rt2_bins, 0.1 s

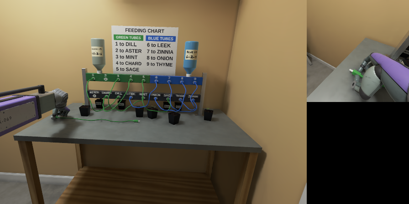R 625 380 1, -20 38 -90, 89 46 0, 0, tips 19 36 105, 19 58 103, 7 32 70, -7 29 65, -17 29 62. Base. Camera 27 -548 402, 88 39 -28, 42 -91 3

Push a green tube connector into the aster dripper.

0 129 123 141 129 127 122 255 128 128 128 128 128 128 128 128 128 128 128 128 128 128 128 128 128 128
